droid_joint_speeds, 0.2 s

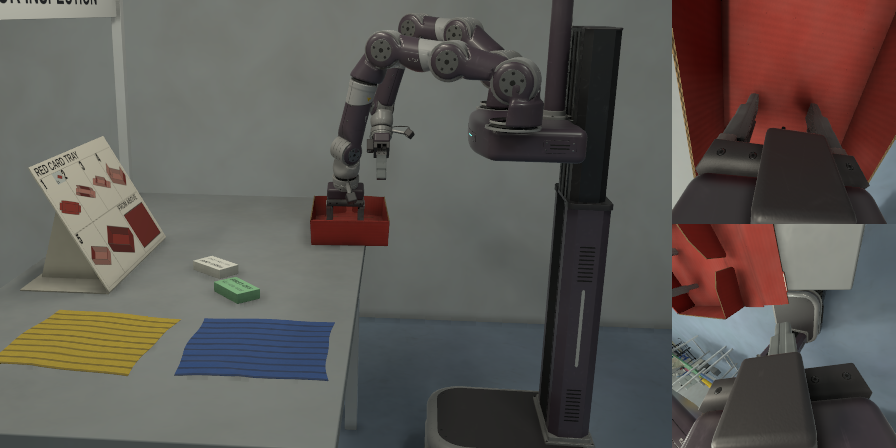R joints 34 55 18 87 33 45 -68, 394 -314 90, -5 50 -87, 6 -86 -50, 0. L joints -14 75 -5 96 58 17 -128, 469 29 18, 3 -26 -97, -100 -8 0, 69. Torso joints 782. Base. Camera 266 2083 580, 11 -96 -26, -99 -11 1

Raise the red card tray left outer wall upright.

[0.01, 0.08, 0.01, -0.06, 0.03, 0.01, -0.04, 1.00, 0.00, 0.02, 0.00, -0.02, -0.02, 0.00, 0.02, 0.25, -0.001, 0.000, 0.000, 0.00]
